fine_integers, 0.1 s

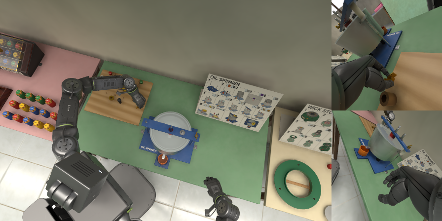R 424 -328 969, 0 0 -100, 49 87 0, 28, tips 13 19 104, 18 60 106, 3 60 105, -11 60 102, -23 62 92. L 487 279 853, 0 0 -100, 5 100 0, 3, tips 13 -27 105, 14 -50 106, 6 -36 57, -8 -34 52, -17 -33 46. Base. Camera 241 -163 2055, 27 24 -93, 72 -69 3
42393,-32848,96864,-7987,-30364,-27,2819,1257,1919,10424,1799,6007,10581,311,5989,10485,-1088,5975,10224,-2291,6200,9167,48665,27872,85257,823,31364,74,342,1271,-2747,10473,1357,-5049,10604,569,-3648,5717,-838,-3380,5174,-1735,-3320,4647,0,0,0

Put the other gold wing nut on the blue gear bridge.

42383,-32858,96865,-7989,-30366,-27,2819,1270,1921,10425,1802,6001,10583,314,6009,10467,-1090,5947,10215,-2362,6271,9156,48528,27581,91999,718,31399,70,0,1371,-3447,10273,1415,-4378,10421,568,-3645,5508,-838,-3480,4974,-1742,-3318,4502,18,-13,0
